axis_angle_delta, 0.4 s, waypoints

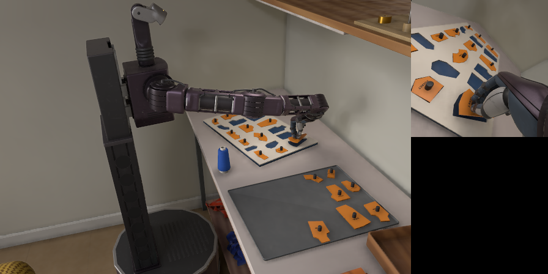R 593 -183 47, 0 1 -100, -11 99 1, 3, tips 12 31 105, 20 47 106, 5 48 105, -8 35 48, -18 35 44. Base. Camera -91 -1298 782, 22 84 -49, 95 -30 -8

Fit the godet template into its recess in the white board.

position: -0.1 -0.1 -0.6; rotation: 0.09 -0.08 -0.99 4.1; gripper: 0.0; thumb: 0.3 0.9 -0.3; index: -0.2 -0.7 -0.3; middle: 0.0 -0.3 -0.2; ring: 0.0 -0.1 0.0; little: 0.0 0.0 0.0
